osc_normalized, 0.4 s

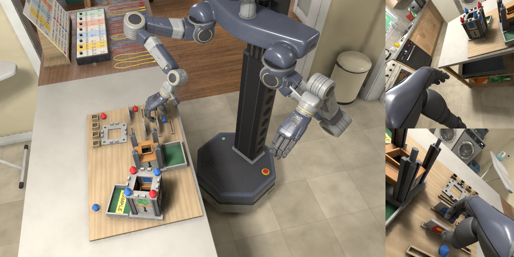R 440 -136 99, 0 0 -100, 86 -50 0, 23, tips 15 28 124, 24 66 125, 6 66 126, -10 40 66, -22 39 59. L 275 411 279, 0 0 -100, -100 0 0, 96, tips 15 12 123, 21 -106 124, 4 -106 125, -13 -107 122, -28 -104 102. Base. Camera 970 745 1219, -41 -49 -77, -74 67 -3

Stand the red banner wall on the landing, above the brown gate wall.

[0.002, -0.004, -0.133, 0.000, 0.000, 0.000, 0.53, 0.000, 0.000, 0.000, 0.000, 0.000, 0.000, 0.000, 0.000, 0.000, 0.000, 0.000, 0.000, 0.000, 0.000, 0.000, 0.000, 0.000, 0.000, 0.000, 0.000, 0.000, -1.00, 0.000, 0.000, 0.000, 0.000, 0.000, 0.000, 0.000, 0.000, 0.000, 0.000, 0.000, 0.000, 0.000, 0.000, 0.000, 0.000, 0.000, 0.000]
